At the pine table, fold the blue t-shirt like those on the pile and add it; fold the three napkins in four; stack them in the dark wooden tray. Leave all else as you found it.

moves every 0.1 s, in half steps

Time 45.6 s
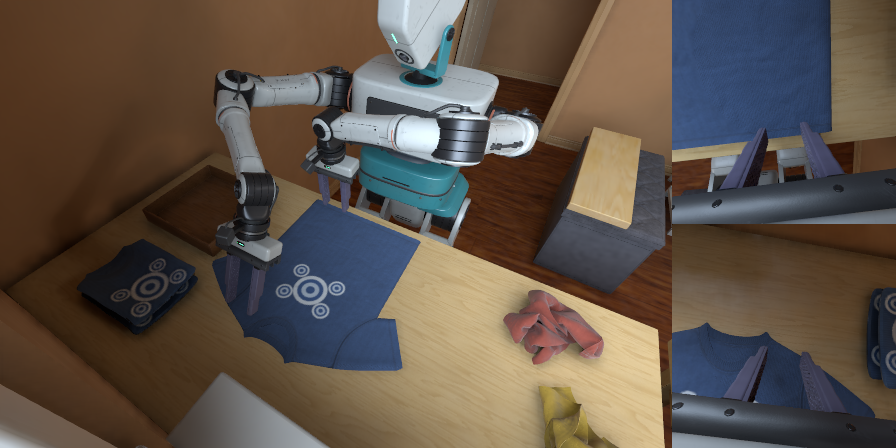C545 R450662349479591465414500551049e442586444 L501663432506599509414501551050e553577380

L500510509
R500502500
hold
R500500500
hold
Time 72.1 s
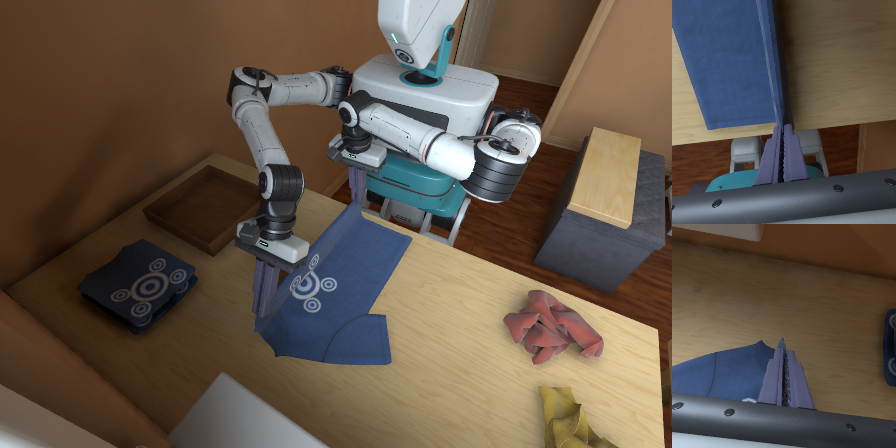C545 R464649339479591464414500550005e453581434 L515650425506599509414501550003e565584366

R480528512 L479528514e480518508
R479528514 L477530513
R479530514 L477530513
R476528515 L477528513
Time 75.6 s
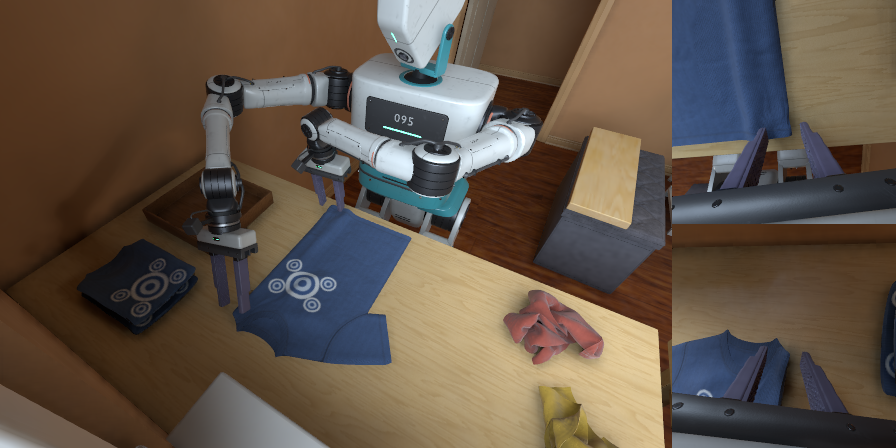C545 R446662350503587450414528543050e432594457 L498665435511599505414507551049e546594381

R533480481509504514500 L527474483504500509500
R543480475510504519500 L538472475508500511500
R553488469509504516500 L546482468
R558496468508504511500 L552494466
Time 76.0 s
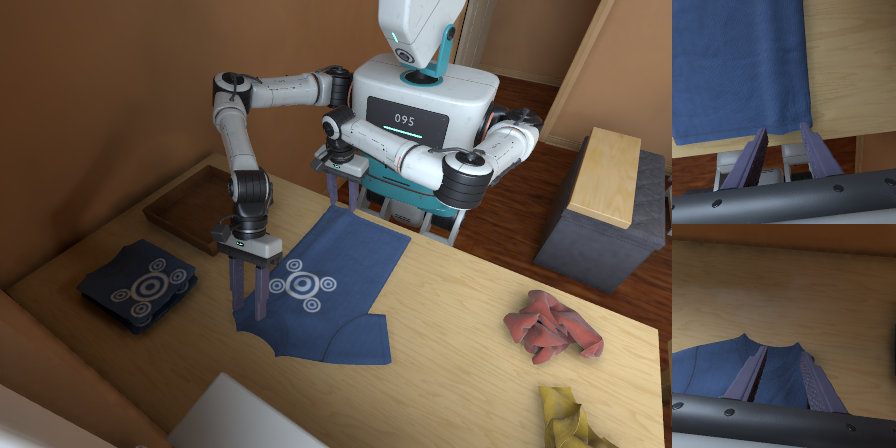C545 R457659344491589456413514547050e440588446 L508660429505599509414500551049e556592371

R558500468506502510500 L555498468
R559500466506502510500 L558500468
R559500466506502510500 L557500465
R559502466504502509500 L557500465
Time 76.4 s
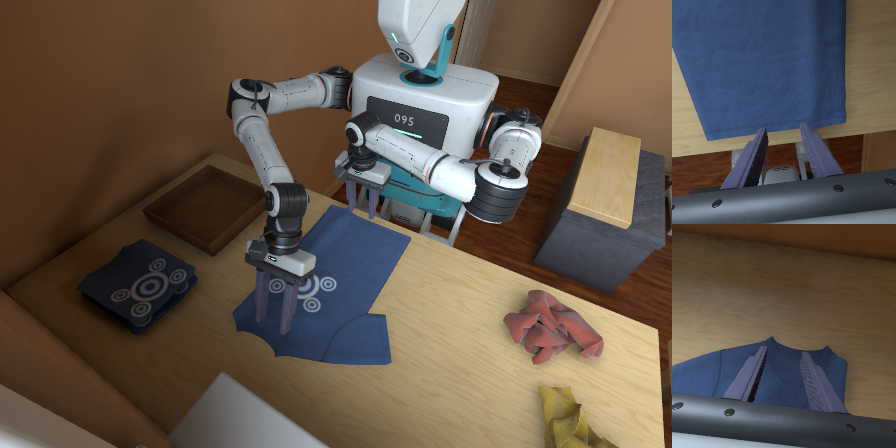C545 R468659337484590460413506549050e452587433 L519660423505599509414500551049e568592363

R558506468504502509500 L557502465
R555510468504502509500 L555508468
R543520475e549508467 L543520475
R528530486e529512479 L527532483
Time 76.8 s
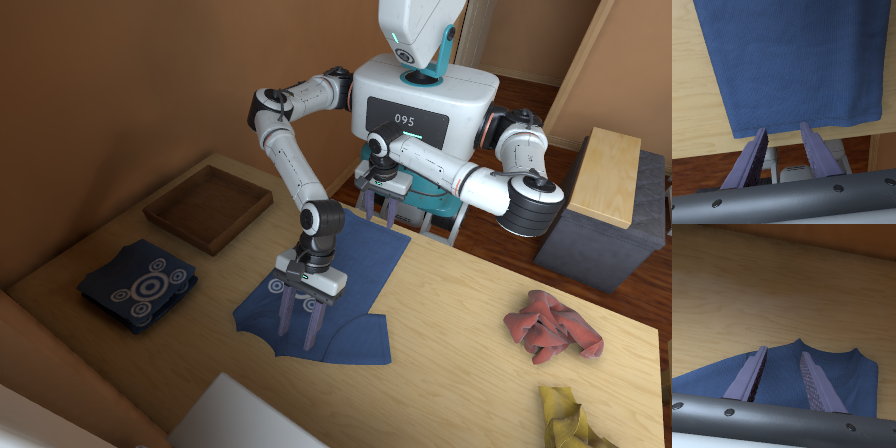C545 R481662331478590463414500550050e465588424 L531663416505599509414500551049e580594357

R514528491500500500500 L515530490
R509522496 L507520495
R506510497 L504512497
hold
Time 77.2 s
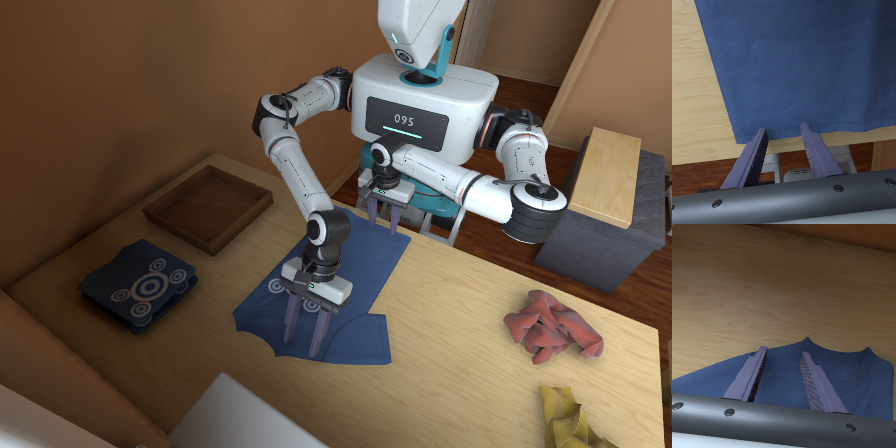C545 R483666330478590463414500550050e468590422 L533667415506599509414501551049e582597356

R500500500 L500500500
hold
hold
R500502500 L500502500
R498504499 L500504500
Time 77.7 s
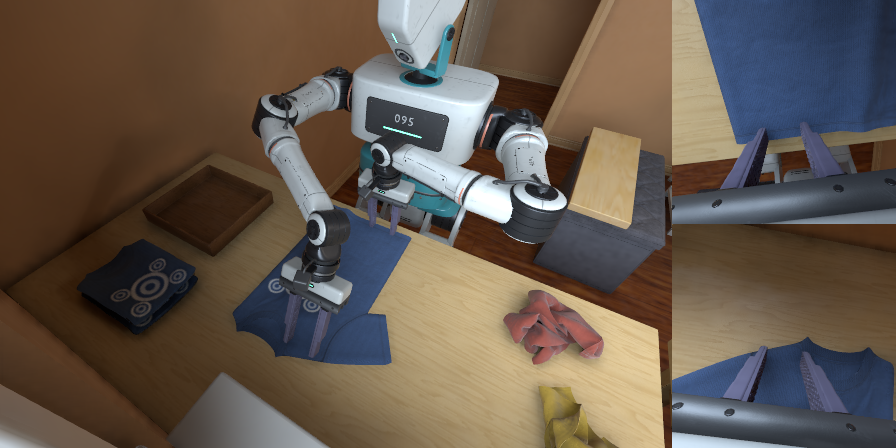C545 R483666330478590463414500550050e467590422 L533668415506599509414501551049e582597356

R498510499 L500508500
R501512498 L499510497e504500497
R501510498 L499510497e504500497
R498508499 L501506498e504502497
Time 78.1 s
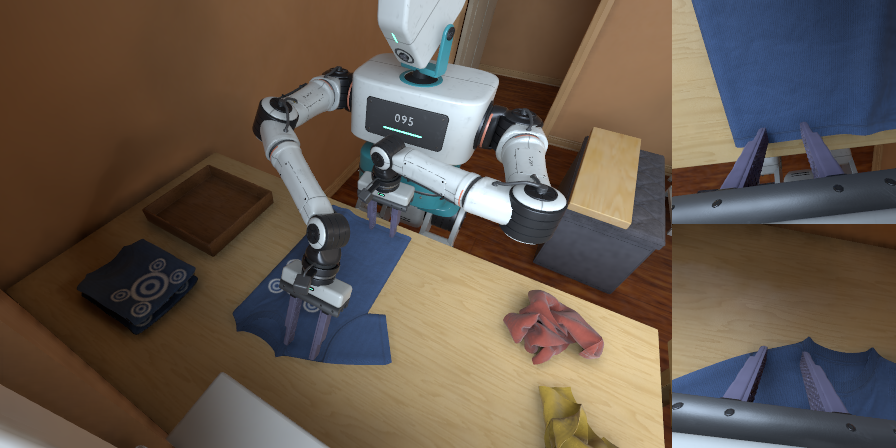C545 R483668329478590463414500550050e468592422 L533669414506599509414500551049e583597356

R498506499 L500504500e500500500
R498506499 L500504500
L501504498
hold
hold
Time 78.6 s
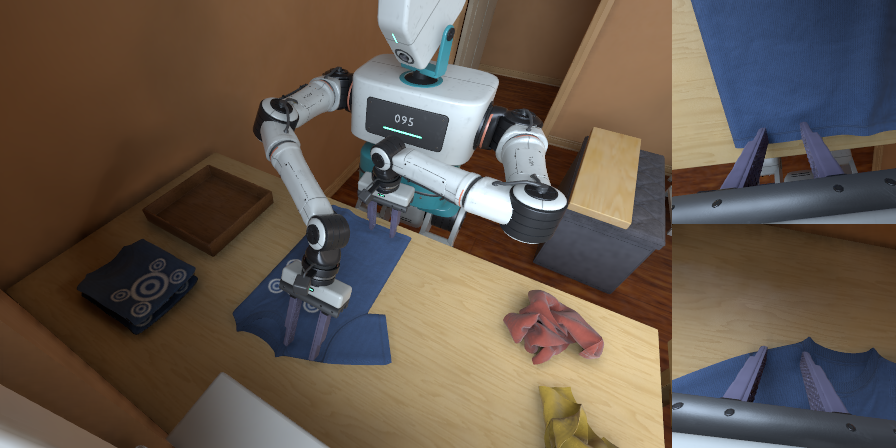C545 R482669329478590463414500550050e468592422 L533670414506599509414500551049e583597356

R497506501500500500495 L500504500500500500497
L500504500500500500497
L501504498500500500497
L501504498500500500497
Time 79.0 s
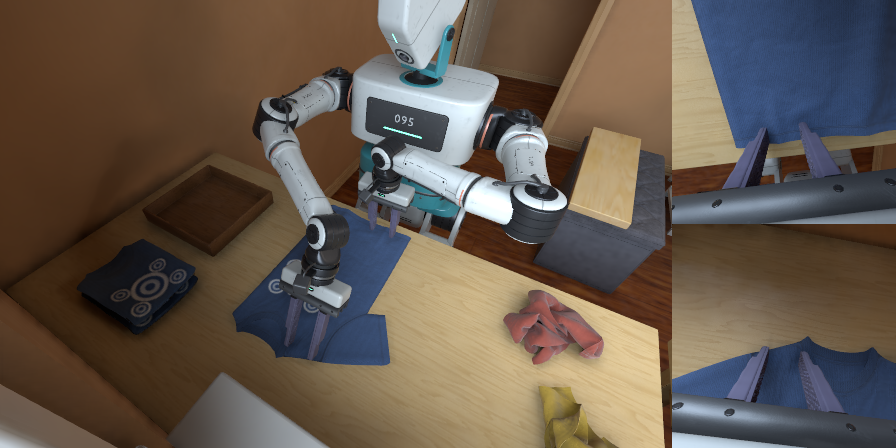C545 R482669329478590463414500550045e468592422 L533670414505600509414500551044e583597356

R500508500
hold
R500506500503500499496 L500504500501500498497
hold
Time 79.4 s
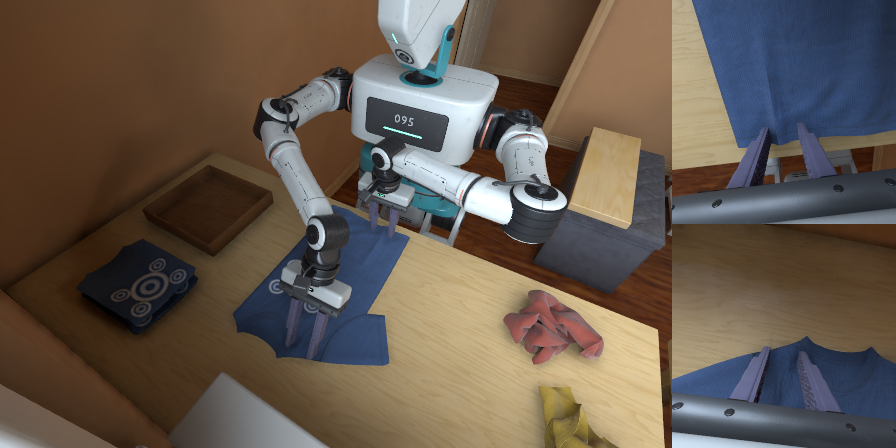C545 R482669329478590463414500550042e468592422 L533670414505599509414500551041e583597356

R500506500500500500500
hold
hold
R500506500500500500496 L500504500500500500497
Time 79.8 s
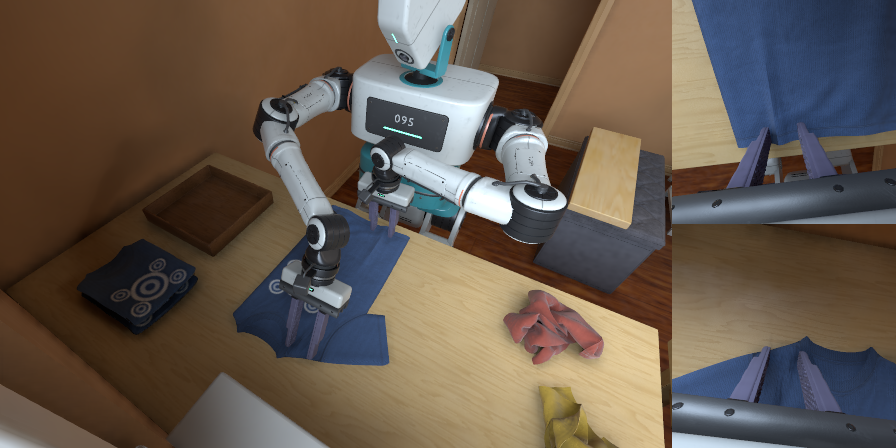C545 R482669329478590463414500550042e468592422 L533670414506599509414500551041e583597356

hold
hold
R499508502503500499496 L500504500500500500496
hold
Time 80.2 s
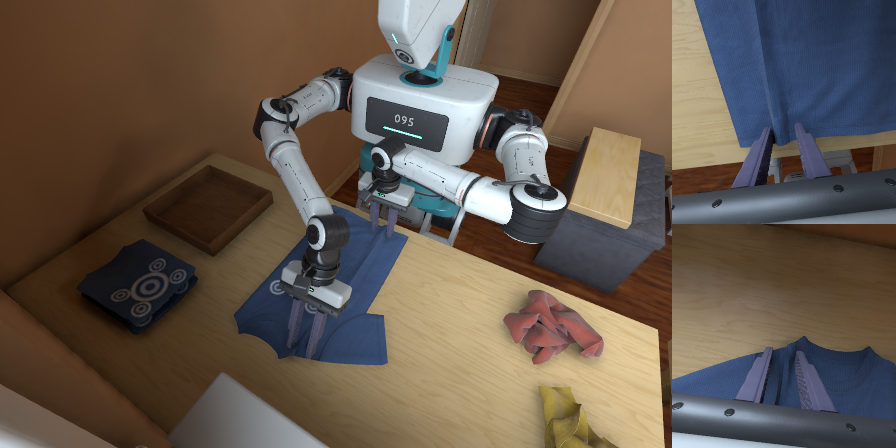C545 R482669329478590463414500550034e468592422 L533670414505600508414500551034e583597356

R499506502
R499506502500500500496 L500504500501500498496
hold
hold
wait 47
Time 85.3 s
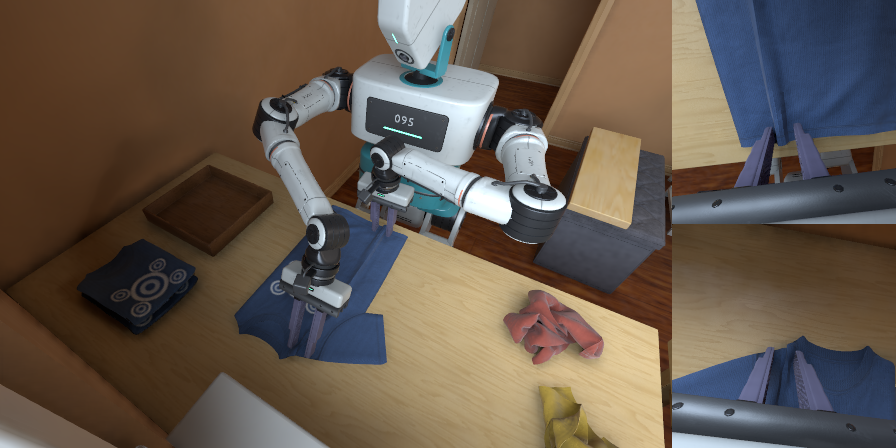C545 R482669329478590463414500550030e468592422 L533670414506599509414501551030e582597356

R498508499501500498496 L500504500500500500495
hold
R499506502502500501500
hold
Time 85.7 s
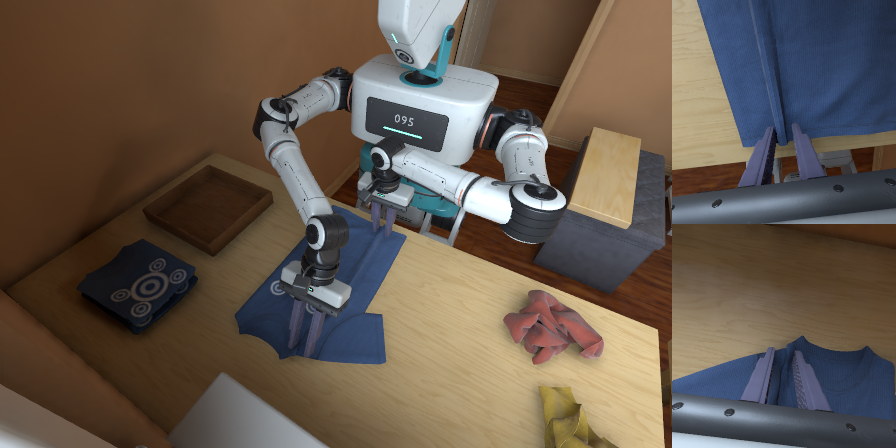C545 R482669329478590463413500550026e468592422 L532670414505600508414500551026e582597356

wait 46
R500506500500500500495 L503504499500500500496
hold
hold
hold
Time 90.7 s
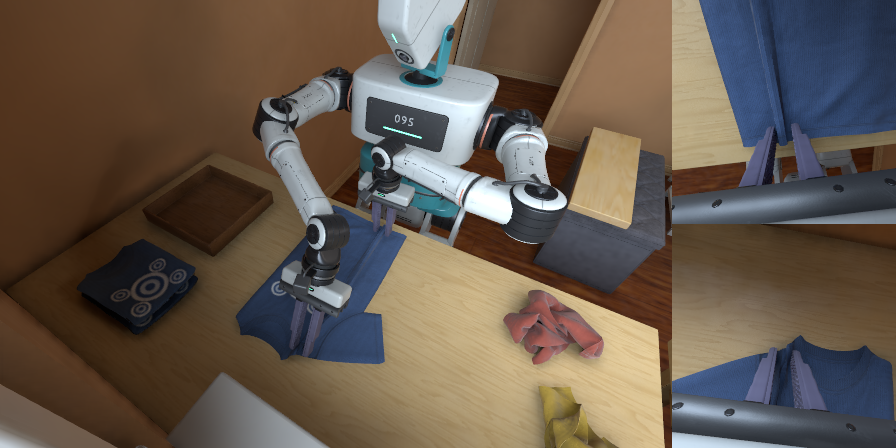C545 R482669329478590463413500550021e468592422 L533670414505600508414500551022e583597356

hold
hold
R500508500501500498496 L500504500503500499496
hold
R500506500
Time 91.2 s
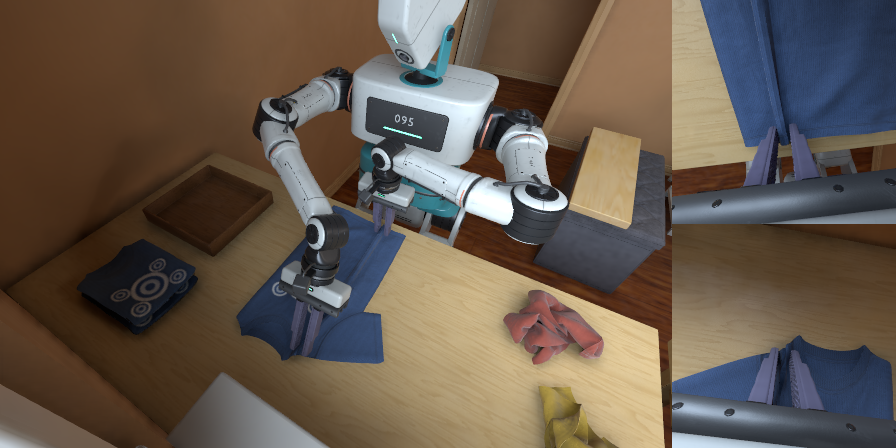C545 R482669329479590463414500550018e467592422 L533670414505599509414500551018e583597356

R500506500502500501496 L500504500500500500496
hold
hold
R500508500500500500493 L500504500500500500493
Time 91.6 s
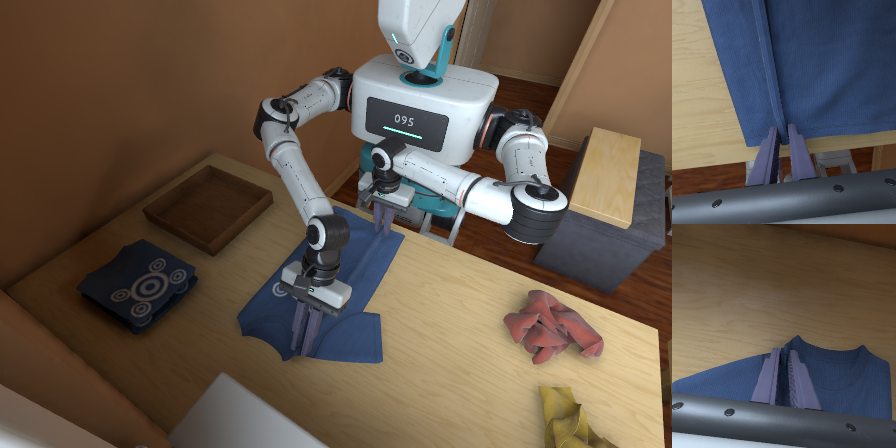C545 R482669329478590463414500550014e468592421 L533670414505599509414500551014e583597356

R500506500500500500493 L500504500500500500493
hold
hold
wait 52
R497498501 L499496502
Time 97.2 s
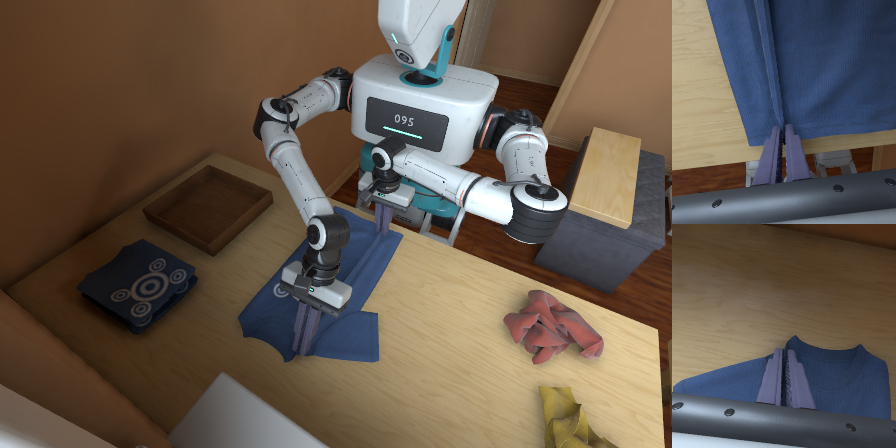C545 R482669329478590463414500550006e468592422 L533670414505600508414500551006e583597356

R495490502 L498488504
R489474503 L494474506501500498495
R486460504 L489460508502500501500
R485456508 L485456510
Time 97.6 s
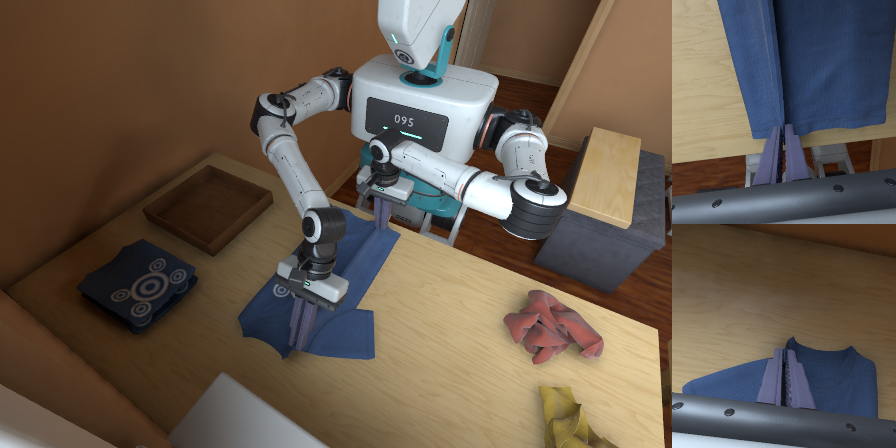C545 R480663330478590463413500550006e466589423 L531664415505599509414500551005e582594356

R484456509 L484458512503498504500
R481458510 L482460513504498505500
R481460510 L480460512504500505500
R477462513 L479462514503500504500
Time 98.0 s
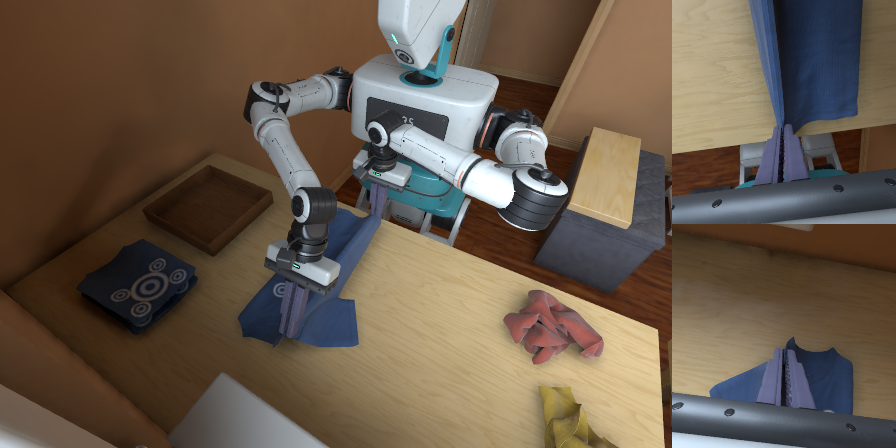C545 R477654332478590463413500550006e463584426 L527655418502599511414496550004e580590358

R476462515 L478462516502500505500
R476464515 L476464515502500505500
R474464515 L474466515504500505500
R472466514 L473466517504500505500
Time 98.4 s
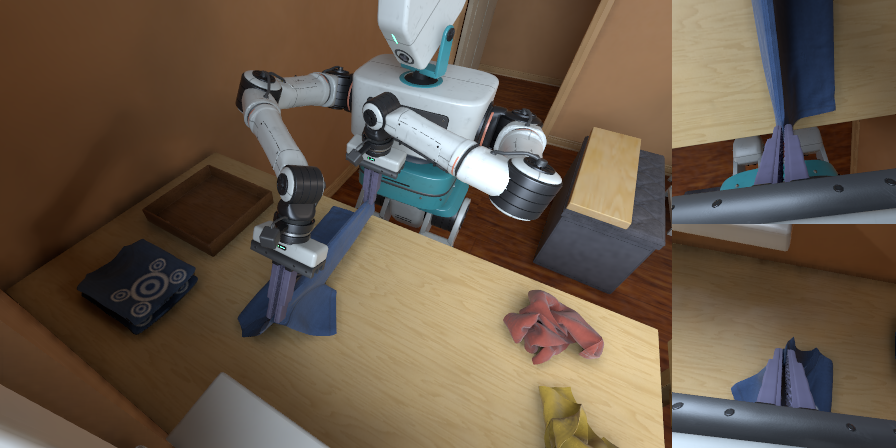C545 R471646335478590463413500550006e459580430 L522647421498599513414492550004e576587360

R471468516 L473466517503500504500
R472468519 L470468518503500504500
R470470518 L469472520503500504500
R468472517 L469472520502500505500
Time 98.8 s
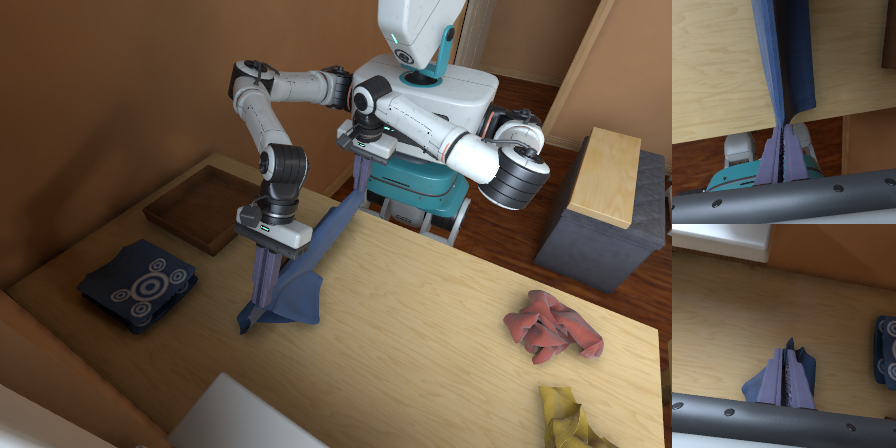C545 R464638339478590463413500550006e454577435 L515640425496599515414489550004e571584363

R467474519 L469472520503500506500e483480516
R466474521 L466474521
R466476521 L466476521503498504500
R470482518 L472482519503500504500
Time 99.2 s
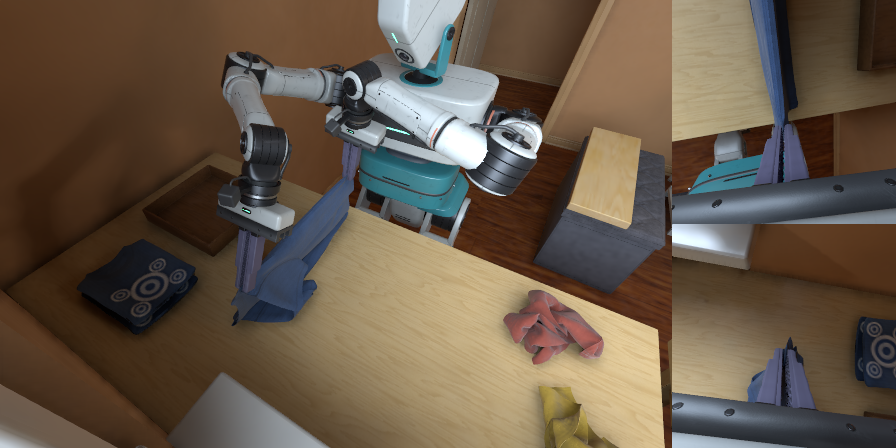C545 R457633344478590463413500550006e450575440 L508634429493598516414486549004e566580367

R476486515 L476484515503500504500
R483490511 L483488511
R487494507 L487494507501500503500
L494498503
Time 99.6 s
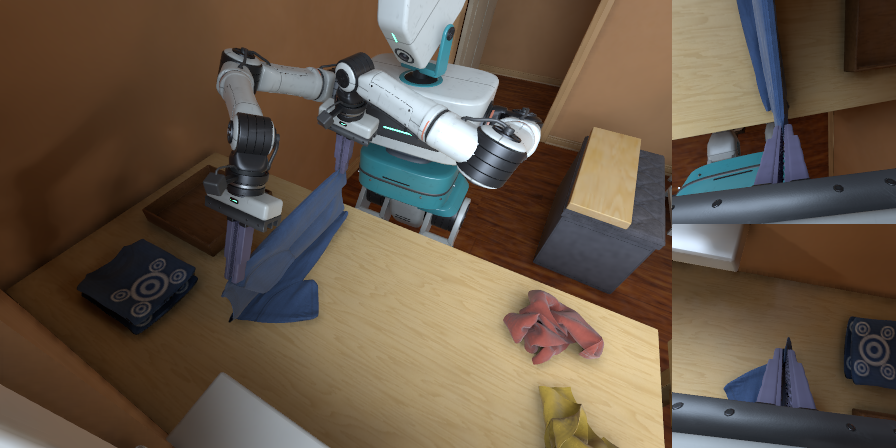C545 R453630346478590463413500550006e447574443 L504631432491598517415483549004e564579369

R498498499
hold
R500500500 L500500500
hold
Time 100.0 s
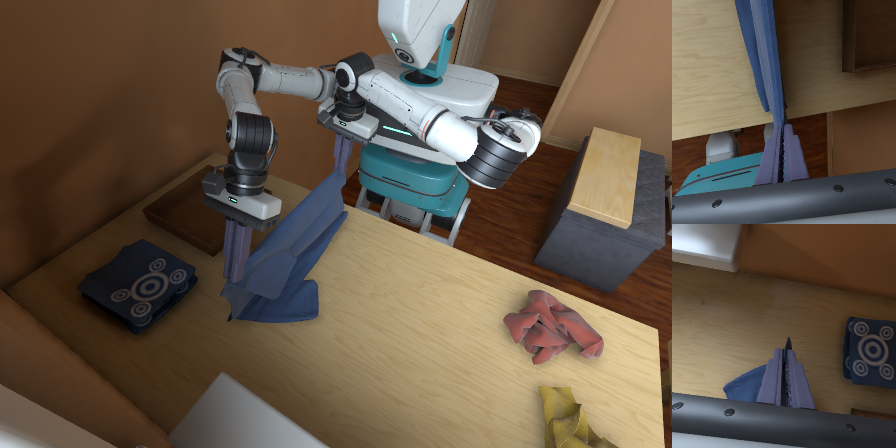C545 R453630346478590463413500550006e448574443 L503631432490598517415483549004e564579369

hold
hold
hold
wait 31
R494500503 L494500503502500501500
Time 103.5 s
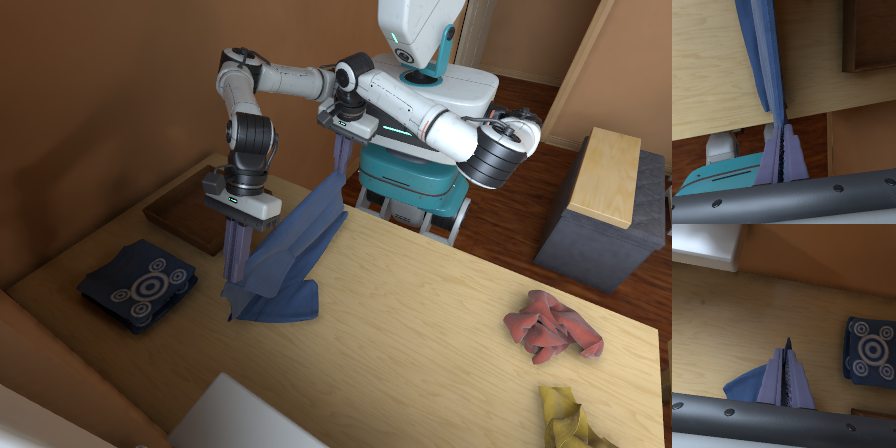C545 R452630346478590463413500550006e447574443 L503631432491598517415483549004e564579369

R487498507 L486498509
R477498513 L478498516503500504500
R473500517 L473500517503500506500
R477504513 L477504513506498510500
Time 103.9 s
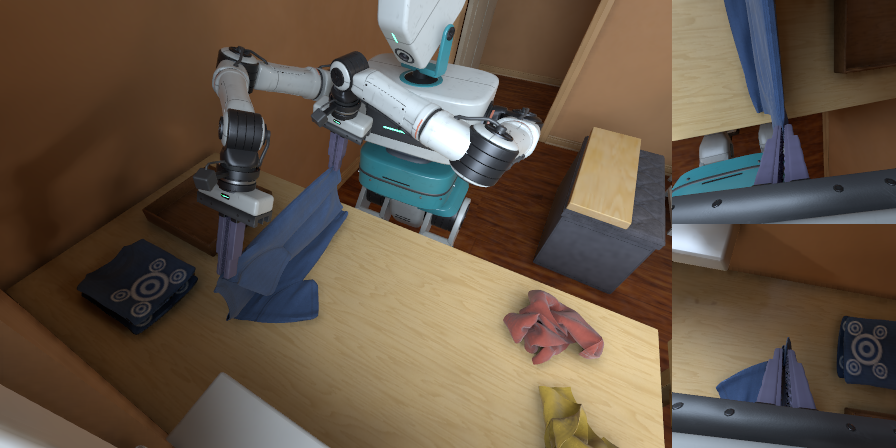C545 R448630349478590463413500550006e445574446 L499631435488597519415480549004e561579371

R490508506 L487510507508498511500
R506516497 L505516498506500510500
R517522489e509500487 L519520490503500506500
R524522485 L525520484503500506500
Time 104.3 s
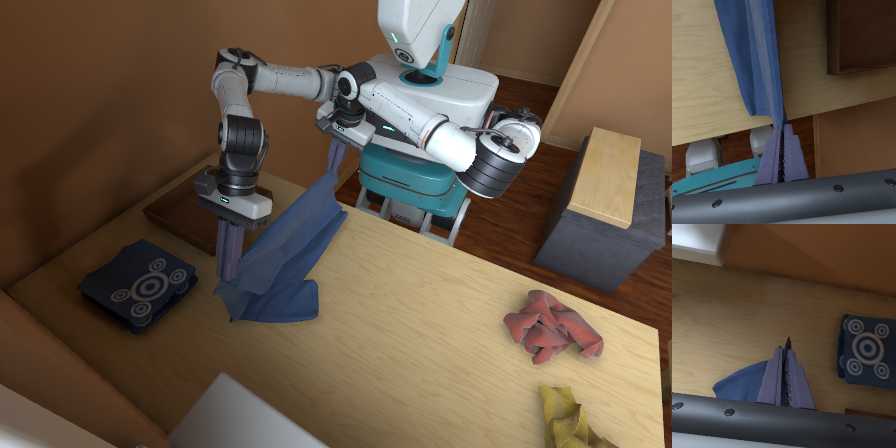C545 R449633348478590463413500550006e445575446 L499634434481596523416472548004e565583367

R526518485 L526518485505500507500
R524520485 L525520486505500507500
R522522484501502503500 L523522487505500507500
R521524486502502505500 L521524486505498507500
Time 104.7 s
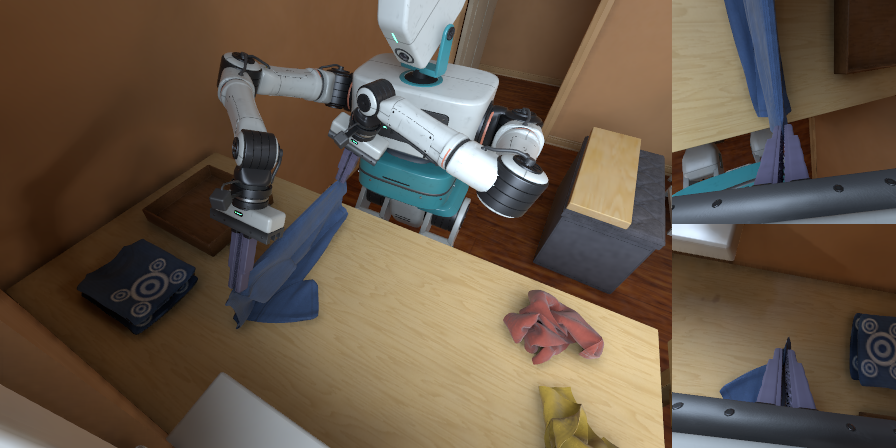C545 R454638345477590464414499551006e448576442 L505639431475593526418466546004e573588361

R520526488502502505500 L518526487507498508500
R517528489502502505500 L517528489507500508500
R516530491501500507500 L517530489505500507500
R516530491501500507500 L516530491504500509500
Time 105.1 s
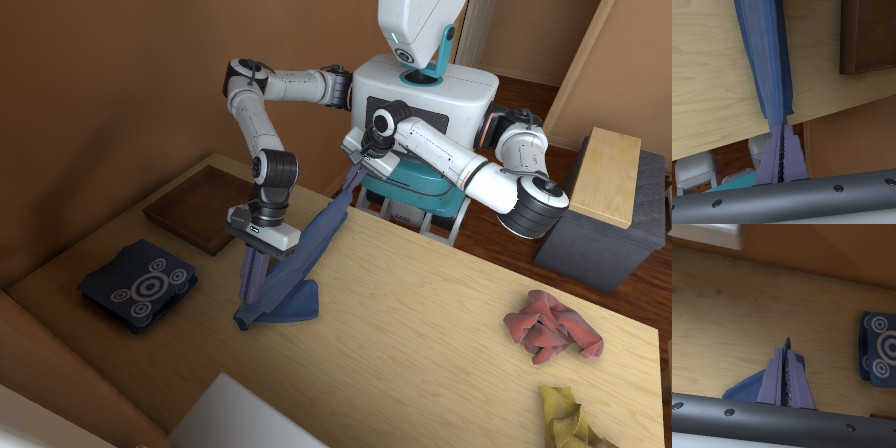C545 R458644343473590465415494552006e451578437 L509645429469590530420458544004e583595356

R516530491502502505500 L516530491504500509500
R517530489502502505500 L517530489505500507500
R516528488501502507500 L517530489507500508500
R517526489501500507500 L519526490506498510500
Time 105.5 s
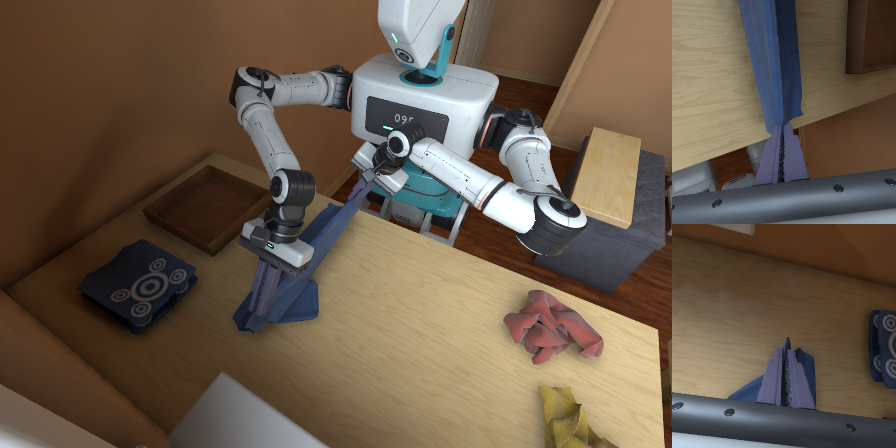C545 R462651340468588466416489553006e456580432 L513652426463587534424451542003e592603353

R520526488502500505500 L520524488504498509500
R523524487 L522524484
R526522485 L526522482
R529514484 L527516483e542504498
